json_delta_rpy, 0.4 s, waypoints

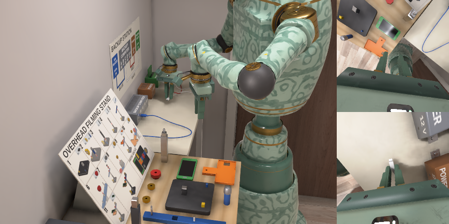R 350 -315 41, 6 9 -99, 83 -56 0, 11. L 338 177 207, 0 0 -100, 0 -100 0, 28. Base. Camera 656 1329 846, -16 -87 -47, -98 19 -1

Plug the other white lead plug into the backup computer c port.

{"right": {"position": {"x": 31.1, "y": 26.9, "z": 17.3}, "rotation": {"roll": 0.0, "pitch": 0.1, "yaw": -31.9}, "grip": 0.05}, "left": {"position": {"x": -0.1, "y": 0.1, "z": -0.2}}, "base": {"forward": -0.1, "left": 0.0, "turn_left": 0.0}}
